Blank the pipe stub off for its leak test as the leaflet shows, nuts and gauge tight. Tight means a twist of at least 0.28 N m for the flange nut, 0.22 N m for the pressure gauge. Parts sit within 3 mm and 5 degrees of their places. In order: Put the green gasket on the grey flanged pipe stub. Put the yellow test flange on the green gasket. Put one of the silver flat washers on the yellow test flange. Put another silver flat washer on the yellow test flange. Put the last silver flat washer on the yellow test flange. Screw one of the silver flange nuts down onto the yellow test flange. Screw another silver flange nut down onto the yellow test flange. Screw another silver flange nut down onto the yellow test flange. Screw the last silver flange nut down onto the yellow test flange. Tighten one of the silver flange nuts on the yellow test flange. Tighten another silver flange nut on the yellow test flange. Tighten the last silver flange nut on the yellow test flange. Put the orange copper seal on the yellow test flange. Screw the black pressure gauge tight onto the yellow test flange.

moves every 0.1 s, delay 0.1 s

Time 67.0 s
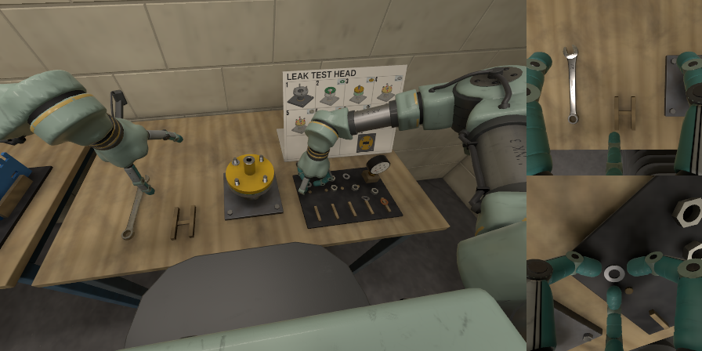C552 R535641351500600500548500412028t500478632i519511633m481511633e591548325 L428591334493588547580477556142t500582647i571459647m429459647e369534276 E492552

Rt500503500i496498500m504498500
Rt500503500i496498500m504498500
Rt500503500i496498500m504498500
Rt500504500i496498500m504498500
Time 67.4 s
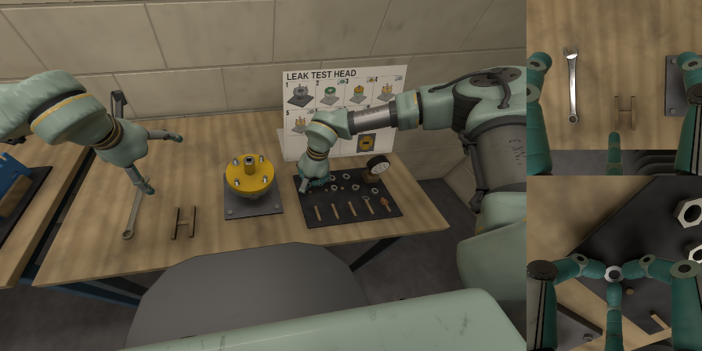C552 R535641351500600500548500412018t500482632i514508632m486508632e591548325 L428591334493588547580477556142t500582647i571459647m429459647e369534276 E492552

R501500499t500500499i499499499m501499499
Rt500502498i496498497m504497497
Rt500504497i493496495m507496495
Rt500505497i493496495m507496495
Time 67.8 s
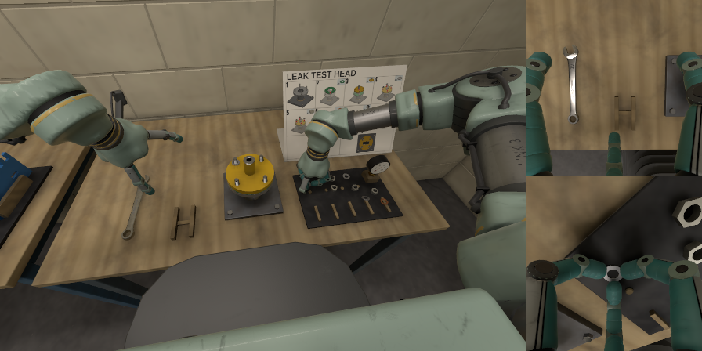C552 R535641351500600500548500412017t500482632i514508632m486508632e591548325 L428591334493588547580477556142t500582647i571459647m429459647e369534276 E492552

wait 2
R500492499
R499484498501500500500e498487500
R491472496504500501500e499481499
R483466492508500502500
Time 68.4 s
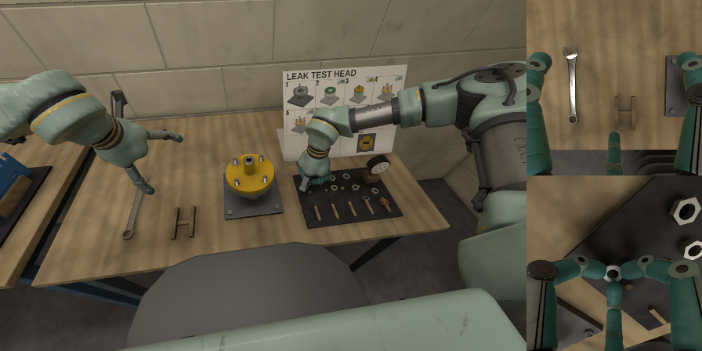C552 R534637350500600501548501412017t500482632i514508632m486508632e591543324 L428591334493588547580477556142t500582647i571459647m429459647e369533276 E492552

R473463489514500503500
R469464487518500505500
R464464485519500506500
R463463485519500508500
